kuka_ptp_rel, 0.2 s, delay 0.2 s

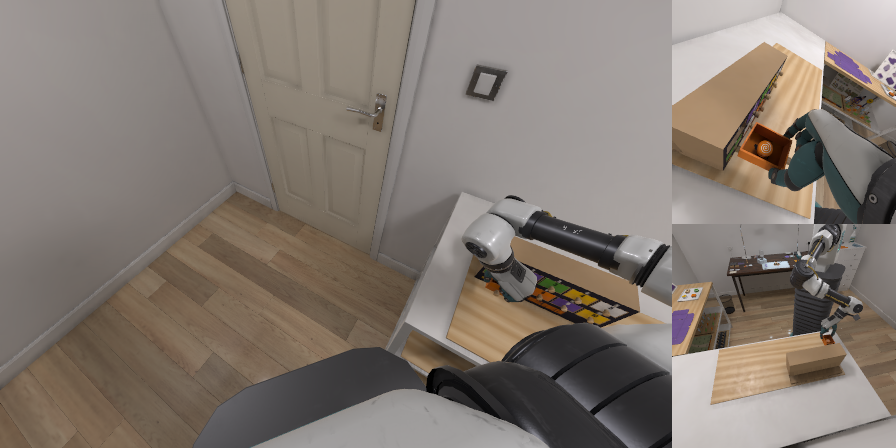R joints -26 77 105 -132 100 -17, 206 -515 130, 12 -16 -98, -78 -62 1, 30, tips 15 15 124, 15 76 125, 7 45 63, -10 43 56, -22 42 51. Torso joints 449. Base. Camera 62 -30 745, 59 -19 -78, -31 -95 0

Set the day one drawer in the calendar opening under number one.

PTP_REL {A1 -0.45, A2 0.50, A3 0.14, A4 0.36, A5 -0.57, A6 0.44}
GRIP(15.2)
